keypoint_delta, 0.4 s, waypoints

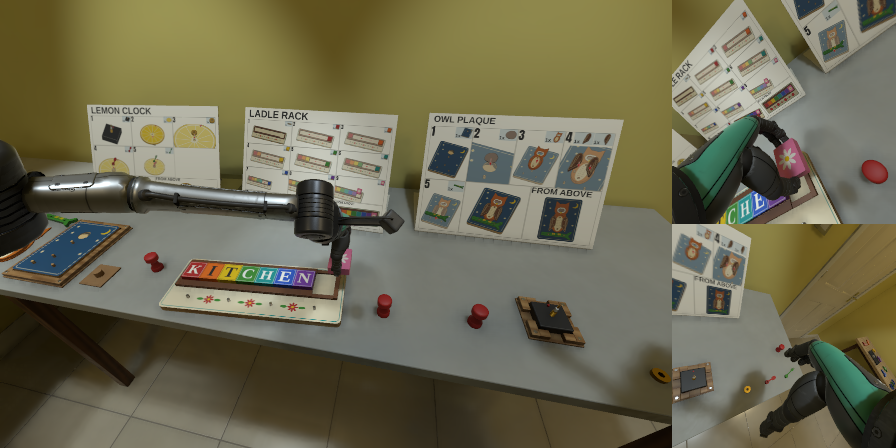R 474 224 183, 0 100 -1, 84 1 54, 96, tips 15 -12 123, 21 106 124, 4 106 125, -13 107 122, -28 104 102. L -4 405 388, 0 100 1, -14 1 -99, 52, tips 15 -13 125, 24 -80 126, 6 -80 125, -10 -43 56, -22 -42 51. Base. Head 11 32. Camera 494, -2 63 77, 100 3 0

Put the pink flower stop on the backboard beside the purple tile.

R500500500500501500500501500t500500500 L469525494501499514497500485t501487499i500507499m500506499r500500500l500500500 B500500500 E500500
